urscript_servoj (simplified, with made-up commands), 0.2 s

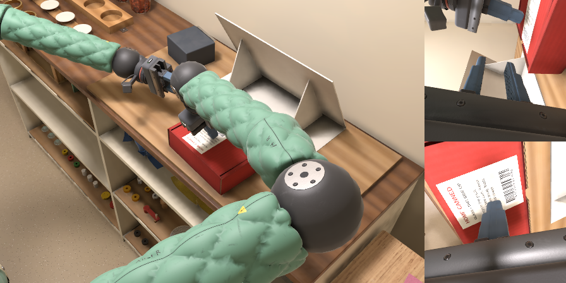R joints 108 10 -110 102 -94 67 -6, 727 185 100, 30 5 -95, 94 15 31, 0. L joints 93 77 -111 113 24 33 133, 724 324 142, 43 -90 2, 19 7 -98, 30. Torso joints 613. Base. Camera 306 -531 939, 35 60 -72, 87 -50 1
right: servoj([1.8914, 0.1759, -1.9176, 1.7794, -1.6467, 1.1764, -0.1054])
right: rq_move(255)
left: servoj([1.6238, 1.3497, -1.9425, 1.9779, 0.4226, 0.5713, 2.3153])
left: rq_move(185)
set_torso([0.613])
set_base([0.000, 0.000, 0.0000])

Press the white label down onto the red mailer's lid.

right: servoj([1.8796, 0.1867, -1.9289, 1.7875, -1.6638, 1.1682, -0.1027])
left: servoj([1.6227, 1.3496, -1.9428, 1.9756, 0.4233, 0.5745, 2.3148])
set_base([0.000, 0.000, 0.0002])
